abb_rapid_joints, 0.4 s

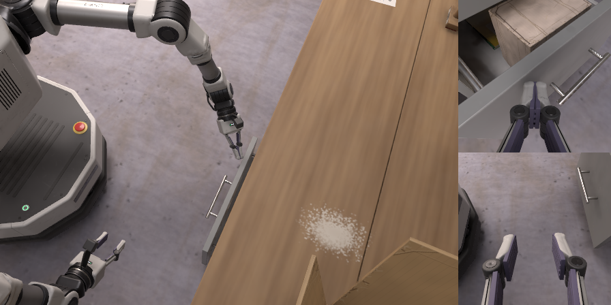R joints 122 16 110 66 -49 16, 496 -155 380, 1 80 -60, 100 -1 1, 40. L joints 99 19 76 99 -44 26, 697 280 260, 58 -56 -59, -70 -71 0, 0. Torso joints 133. Camera 799 -273 1445, -10 42 -90, 92 38 7
T_ROB_R: MoveAbsJ [122.1,15.7,110.1,66.3,-48.6,15.6], vmax, fine, tool0;
T_ROB_R: g_MoveTo 40.1;
T_ROB_L: MoveAbsJ [98.8,18.8,76.1,98.8,-44.1,26.5], vmax, fine, tool0;
T_ROB_L: g_MoveTo 0.0;
Set_torso [133.1];

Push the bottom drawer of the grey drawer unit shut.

T_ROB_R: MoveAbsJ [122.1,15.7,110.0,66.3,-48.6,15.6], vmax, fine, tool0;
T_ROB_L: MoveAbsJ [92.7,15.3,57.1,89.8,-42.0,45.7], vmax, fine, tool0;
T_ROB_L: g_MoveTo 0.3;
